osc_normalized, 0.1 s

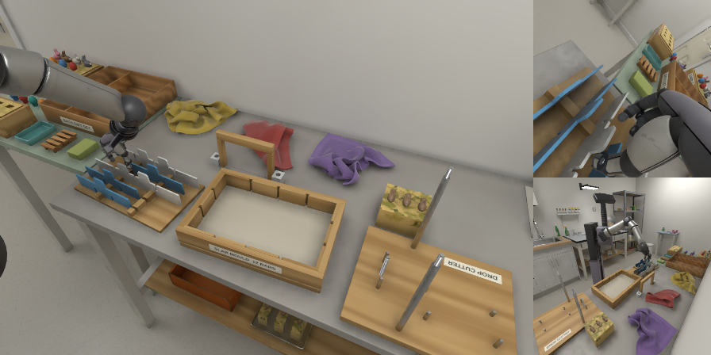R 521 -264 84, 0 0 -100, 69 73 0, 32, tips 13 9 105, 13 69 105, 5 37 63, -9 34 56. Base. Camera -239 -484 651, 71 -17 -68, -25 -97 -2

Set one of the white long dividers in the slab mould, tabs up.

[0.001, -0.001, -0.025, 0.000, 0.000, 0.000, 0.35, 0.000, 0.016, 0.000, 0.000, -0.016, 0.000, 0.000, 0.000, 0.000, 0.000, 0.000, 0.000, 0.000, 0.000, 0.000]
